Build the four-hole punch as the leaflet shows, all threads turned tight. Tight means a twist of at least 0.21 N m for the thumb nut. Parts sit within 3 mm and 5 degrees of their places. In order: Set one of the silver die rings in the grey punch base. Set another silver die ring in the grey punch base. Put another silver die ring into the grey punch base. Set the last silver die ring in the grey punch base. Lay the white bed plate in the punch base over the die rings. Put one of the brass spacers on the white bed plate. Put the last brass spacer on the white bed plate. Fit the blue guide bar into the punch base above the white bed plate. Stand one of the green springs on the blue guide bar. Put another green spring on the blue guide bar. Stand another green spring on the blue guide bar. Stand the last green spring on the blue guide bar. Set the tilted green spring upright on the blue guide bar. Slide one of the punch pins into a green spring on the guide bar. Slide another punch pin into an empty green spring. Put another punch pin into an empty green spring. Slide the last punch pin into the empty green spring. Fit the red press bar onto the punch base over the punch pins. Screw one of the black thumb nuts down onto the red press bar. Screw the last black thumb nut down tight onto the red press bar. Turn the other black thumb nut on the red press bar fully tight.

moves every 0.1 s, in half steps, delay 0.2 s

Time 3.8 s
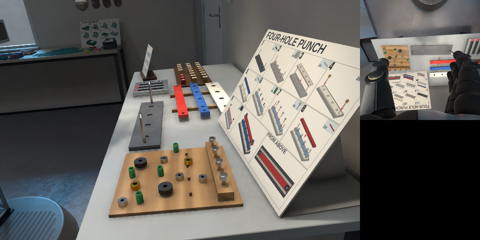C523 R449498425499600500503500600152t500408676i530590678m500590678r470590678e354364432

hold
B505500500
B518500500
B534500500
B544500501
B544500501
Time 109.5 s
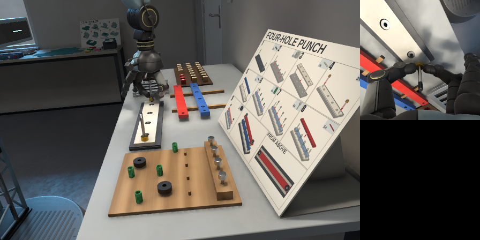C523 R465582486496600503420495560013t500480658i530611668m500516659r470611668e432406457

Rt500501500m500499500
Rt500499500m500501500
hold
Rt500498500m500501500
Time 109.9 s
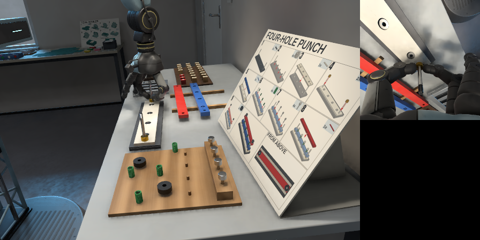C523 R465583486496600503420495560013t500480658i530611668m500516659r470611668e433407457

Rt500498500m500502500
Rt500496500m500504500
Rt500498500i500507495r500507495
Ri500510493m500503500r500510492
Ri500511492r500511492
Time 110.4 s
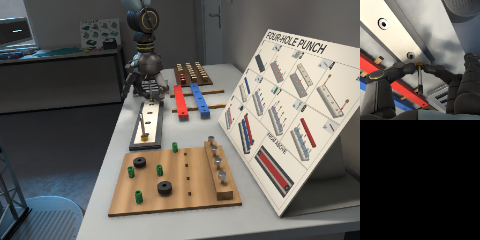C523 R465583486496600503420495560017t500478658i530611668m500518659r470611668e433407457

Ri500507494m500501501r500508494
Ri500504497r500505496
Ri500502498
Ri500503497
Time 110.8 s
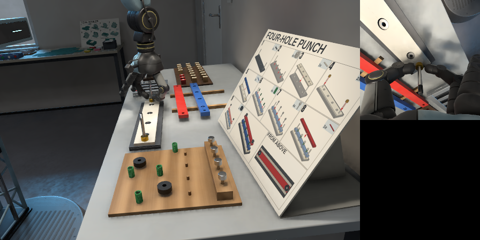C523 R465583486496600503420495560021t500476658i530622659m500521660r470622659e433407457

hold
R499498498
R499488498
R500474500r500501499
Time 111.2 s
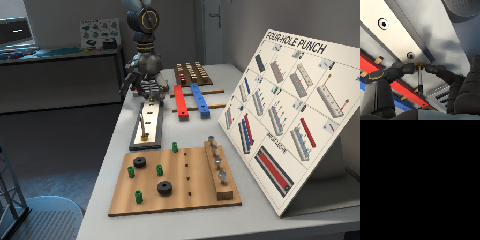C523 R465583486496600503420495560022t500476658i530624657m500521660r470624658e433407457

R500462500
R498458501
R500466500
R500480500
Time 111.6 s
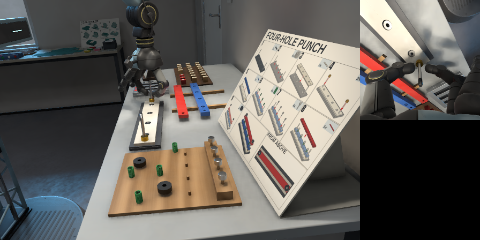C523 R465578486496600503420495560022t500476658i530625657m500521660r470624658e430403456

R500492500
hold
hold
hold
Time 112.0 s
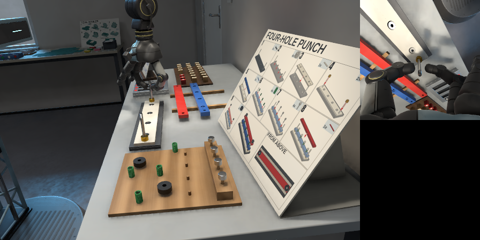C523 R465573486496600503420495560022t500476658i530625657m500521660r470624658e427399454

Rt500497503i500498501m500503502r500499500
Rt500483514i500491508m500517513r500493506
Rt500461521i500479515m500542520r500481513
Rt500445516i500472518m500556515r500480513
Rt500447505m500549504r500477512
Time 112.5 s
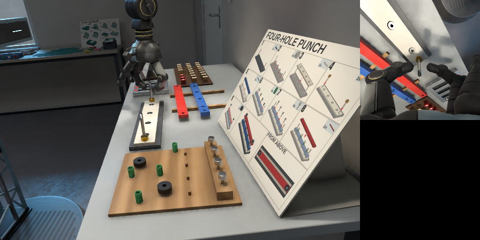C523 R465573486496600503420495560041t500468667i530620661m500532669r470617663e427400454

Rt500469499i500485507
Rt500482496m500513497
Rm500505499
hold
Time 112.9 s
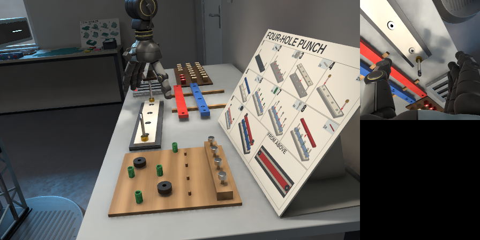C523 R465573486496600503420495560151t500413678i530593677m500587679r470591679e427400454

R500496500t500501499i500496500m500496500r500496500
R500490500t500506499i500492500m500492500r500493500
R500478500t500509500i500490500m500489500r500490500
R500462500t500510500i500490500m500490500r500490500
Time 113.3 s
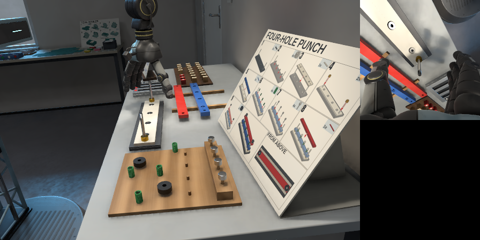C523 R465573486496600503420495560152t500410676i530588678m500587678r470588678e427399454

R506460500500512500500t500510500i500490500m500490500r500490500
R520470502498532501500t500508500i500490500m500490500r500490500
R529484505498546501500t500507500i500490500m500489500r500490500
R534494505498552501500t500506500i500489500m500489500r500490500
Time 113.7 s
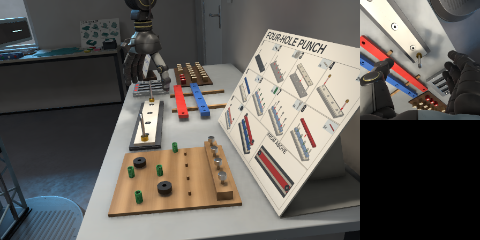C523 R466566486497600503424495565129t500422676i530575678m500574678r470575679e423395452

R533498503497552499500t500507500i500489500m500489500r500489500
R533500503497554499500t500507499i500488500m500489500r500489500
R535498505497554499500t500508499i500489500m500489500r500489500
R534498505497554499500t500509499i500489500m500489500r500489500e503506539
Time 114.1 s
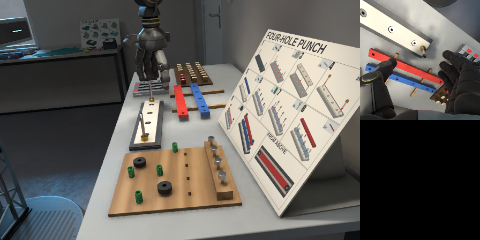C523 R474564488498600502459497591105t500430677i530560678m500559678r470560678e423395459

R535498503499554498500t500509500i500489500m500489500r500489500e501506540
R533500503499554498500t500510500i500488500m500488500r500489500e502508537
R533500503498554501500t500511500i500488500m500488500r500489500
R534498505498552501500t500511500i500488500m500488500r500488500
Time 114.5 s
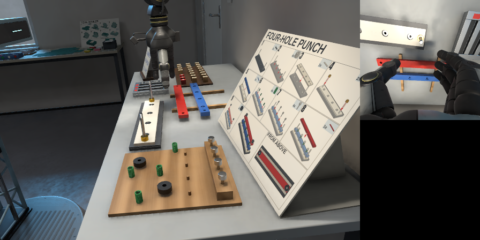C523 R482564488499600502499498600082t500440676i530547678m500545678r470547679e424396467

R535498505497552499500t500510500i500489500m500495500r500488500
R535498503497554499500t500510500i500495500m500494500r500494500
R534500505500554500500t500511500i500496500m500496500r500495500
R534500505500554500500t500512500
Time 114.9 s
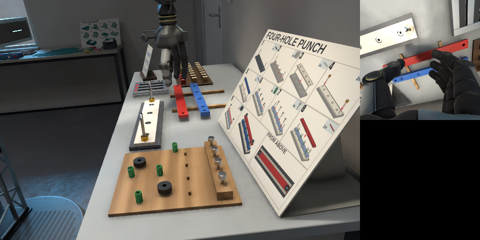C523 R488564489500600500534500594062t500450676i530535678m500536679r470535679e425398472

R533498503500554500500t500508500i500499500r500499500
R534498505499554498500t500502499i500497499m500497499r500497499
R533500503499554498500t500501500i500499500m500499500r500499500
R535500503500554500500t500504500
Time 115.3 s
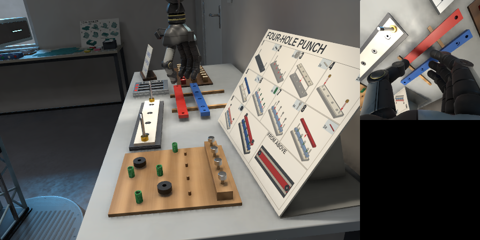C523 R496564490499600500569500572048t500461676i530532678m500532678r470532679e426402479

R535498503500554500500t500502500m500499500r500499500
R533498503500552500500t500503500i500499500
R529498505500548500500t500502500i500499500m500501500r500500499
R527498504501542497500m500500499r500499500
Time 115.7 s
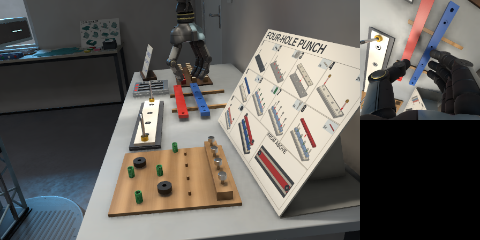C523 R504564491499600500594501534044t500464676i530531678m500531678r470531678e428407486

R522508501499532498500t500502500i500501500m500501500r500501500
R513524500500520500500i500501500
R505532502500510500500
R502528499e510520509
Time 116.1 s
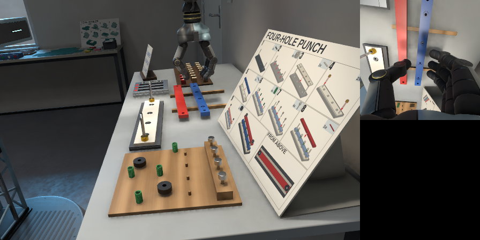C523 R508565492500600500599500511042t500465676i530531678m500531678r470531678e429410490

R500520500
R500514500
R499508498
hold
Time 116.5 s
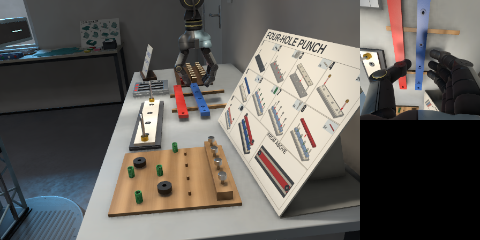C523 R509570492500600500600500508042t500466676i530532678m500532678r470531678e431415491

hold
hold
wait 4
R500512500501500497500
R502526499502500493500
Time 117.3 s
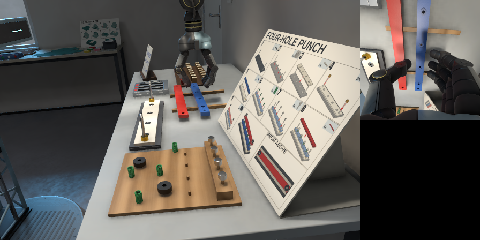C523 R509571492500600500600500509042t500466676i530532678m500532678r470531678e431415491

R502536499501500491500
R501538502499500492500
R500538500
R500536500
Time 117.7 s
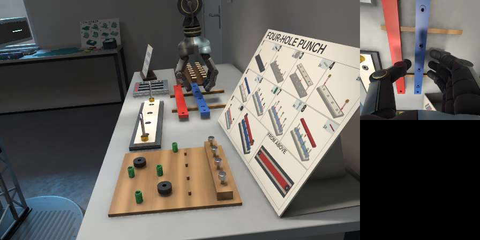C523 R509576492504600501600496508042t500466676i530532678m500532678r470531678e433417491

R499528498
R500516500
R500508500
hold
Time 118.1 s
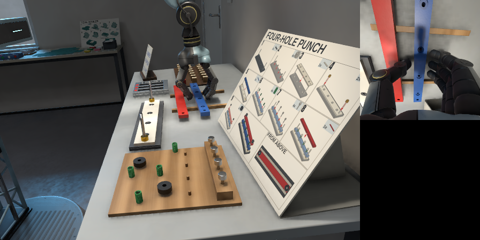C523 R509584492506600500599494508042t500466676i530532678m500532678r470531678e435422491

hold
Rt500502500i500498500m500498500r500498500
Rt500505500i500495500m500495500r500495500
hold
Rt500505500i500495500m500495500r500495500
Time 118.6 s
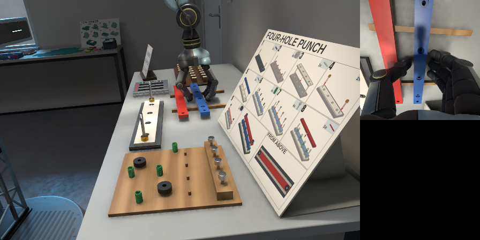C523 R509584492506600500599494509039t500468676i530530678m500530678r470530678e435422491

Rt500505500i500495500m500495500r500495500
Rt500505500i500495500m500495500r500495500
Rt500505500i500495500m500495500r500495500
Rt500501500i500499500m500499500r500499500
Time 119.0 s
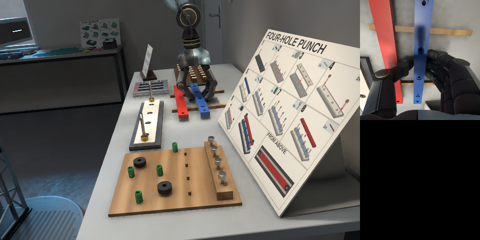C523 R509584492506600500599494509029t500473676i530525678m500525678r470524678e435422491

Rt500509496i500496498m500496498r500496498
Rt500519493i500491497m500491497r500491497
Rt500525489i500487495m500487495r500487495
hold
Ri500487496m500487496r500487496
Rt500523491
hold
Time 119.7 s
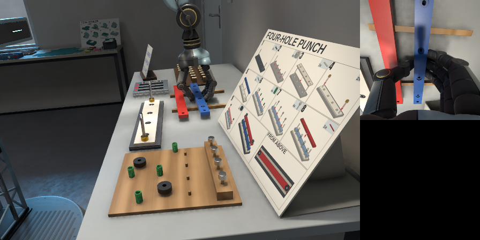C523 R509584492506600500599494509024t500475675i530523678m500523678r470523678e435423491

hold
hold
hold
R500496500
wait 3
R498492501
R498484501
R500474500
R499470498
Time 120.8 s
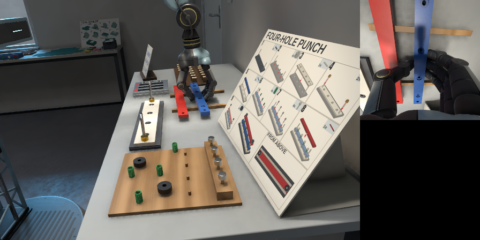C523 R509584492506600500599494509024t500475675i530523678m500523678r470523678e435421491

R499464498
R500462500
R500470500
R500482500
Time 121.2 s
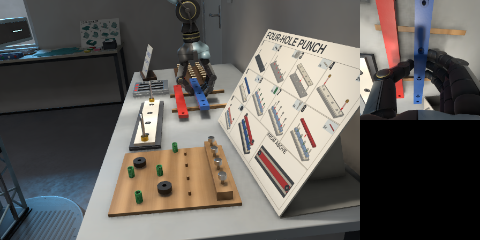C523 R509577492506600500599494509024t500475675i530523678m500523678r470523678e432417491

R500492500
R500496500
hold
hold
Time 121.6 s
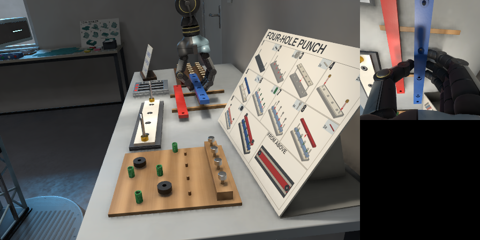C523 R509574492506600500599494509024t500475675i530523678m500523678r470523678e431415491

R497486497
R493476492
R477470476501502502500
R458470457
R443472439499502504500
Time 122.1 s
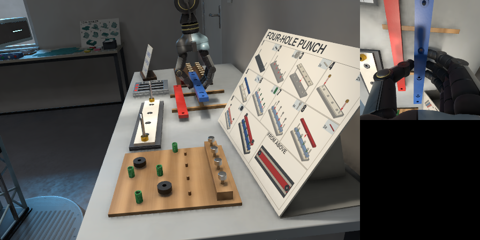C523 R508571491506600500599494508024t500475675i530523678m500523678r470523678e430413490

R434472432500502506500
R433474428e476454462
R430474427499502504500
R428474427499502503500
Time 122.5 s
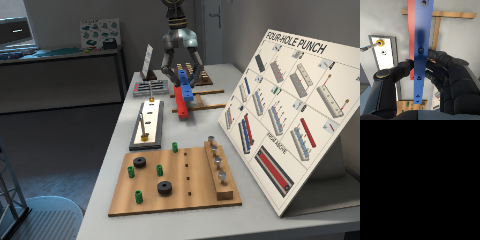C523 R495566478503600500600497507024t500475675i530523678m500523678r470523678e426404483

R431476429500502500500
R434476432499502498500
R437476435499502496500
R444478443
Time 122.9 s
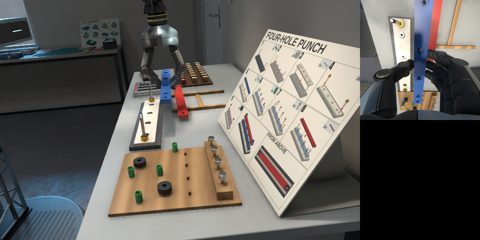C523 R479560460503600500600497505024t500475675i530523678m500523678r470523678e418391471

R454484452499500498500
R464496464499500498500
R474506475499502498500
R487512486
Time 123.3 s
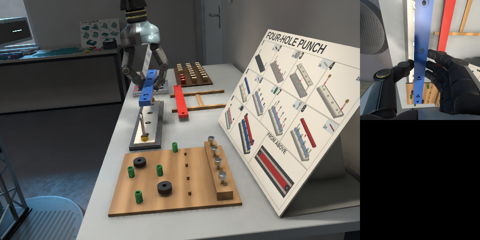C523 R470557451506600500600494505024t500475675i530523678m500523678r470523678e414386464

R496512495
R500506500
hold
hold
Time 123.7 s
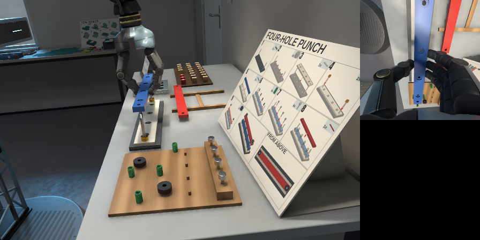C523 R467560448506600500600494504024t500475675i530523678m500523678r470523678e414386460

hold
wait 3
R501502502
R501508504500498500500
R501512502
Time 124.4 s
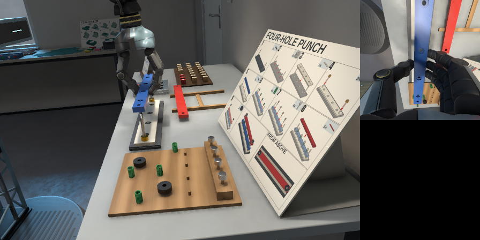C523 R467560448506600500600494504024t500475675i530523678m500523678r470523678e414386460

R500512500
R498510501
R498510501
R500510500
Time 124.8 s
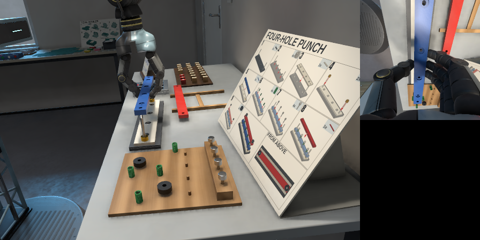C523 R467562449506600500600494505024t500475675i530523678m500523678r470522678e416388460

R500510500
R500510500
R498508501
hold
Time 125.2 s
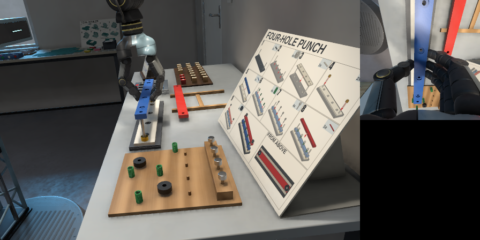C523 R467565449506600500600494505024t500475675i530523678m500523678r470523678e419390459

hold
R500498500
hold
hold
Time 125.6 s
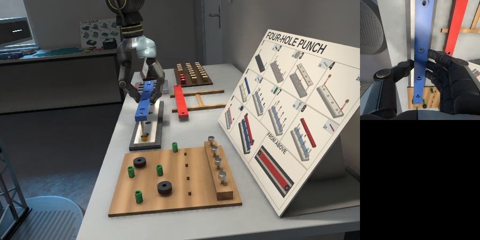C523 R467566449506600500600494505024t500475675i530523678m500523678r470523678e419390459

hold
R500506500
R500518500
R500528500
R499532498
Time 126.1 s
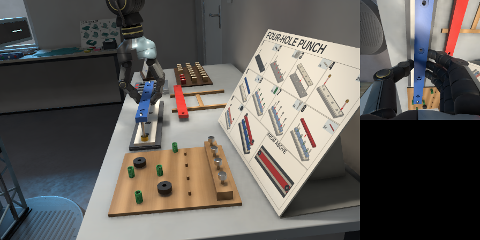C523 R467568449506600500600494505024t500475675i530523678m500523678r470523678e420391459

R499532498
R500528500502500499500
R500520500
R500514500
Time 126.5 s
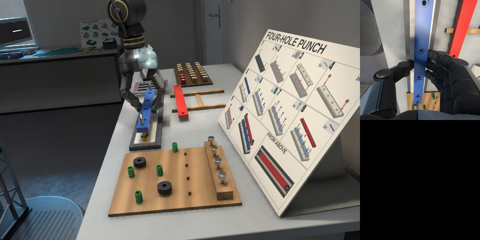C523 R467575449506600500600494505024t500475675i530523678m500523678r470522678e424396457

R501508502
R500506500
hold
hold
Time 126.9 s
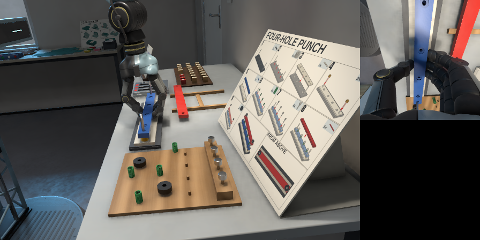C523 R467578449506600501600494505024t500475675i530523678m500523678r470522678e427399455

R498498501
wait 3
R500500500
hold
hold
R500502500t500517494i500490497m500490497r500490497
Rt500506498i500496499m500496499r500496499
Rt500499500i500501500m500501500r500501500
hold
Ri500501500m500501500r500501500
Rt500499500i500501500m500501500r500501500
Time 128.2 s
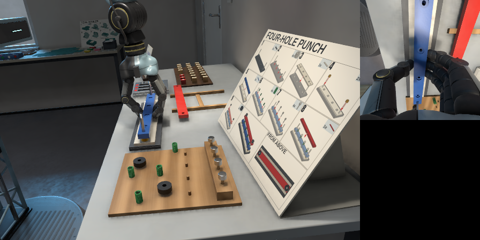C523 R467579449506600501600494505027t500473675i530524678m500524678r470524678e427399455

Rt500497500i500503500m500503500r500503500
Rt500494500i500506500m500507500r500507500
Rt500494500m500505500r500505500
Rt500496500
Rt500499500i500501500r500501500
